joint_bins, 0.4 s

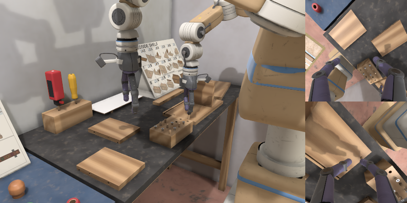R joints 93 20 -118 97 -62 -1 35, 373 -186 53, -1 1 -100, -66 75 1, 20, tips 0 -19 146, 0 17 149. L joints 115 10 -121 94 -63 23 -45, 403 147 182, -2 0 -100, 80 -60 -2, 84, tips 0 52 147, 0 -49 148. Torso joints 523. Base. Camera -11 644 430, 52 -77 -36, -83 -56 0

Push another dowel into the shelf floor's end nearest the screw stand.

134 130 130 136 125 130 133 49 128 128 128 128 123 124 107 143 137 129 117 105 224 255 128 136 128 128 121 128 128 128 128 128
